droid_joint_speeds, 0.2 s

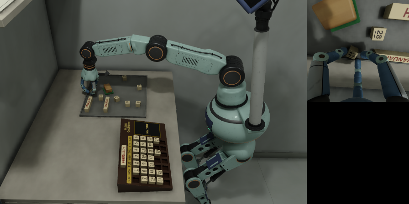R joints 12 60 33 2 72 -74, 674 -154 36, 7 -2 -100, 48 88 2, 30, tips 0 -38 147, 13 8 147, -13 7 147. Torso joints 198. Base. Camera 443 1186 960, -7 -80 -60, -100 7 2

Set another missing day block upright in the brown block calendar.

[0.00, 0.01, -0.02, 0.00, 0.01, 0.00, 0.80, 0.000, 0.007, 0.000, -0.005, -0.005, 0.000, 0.007, -0.003, -0.003, 0.000, 0.000, 0.000, 0.00]
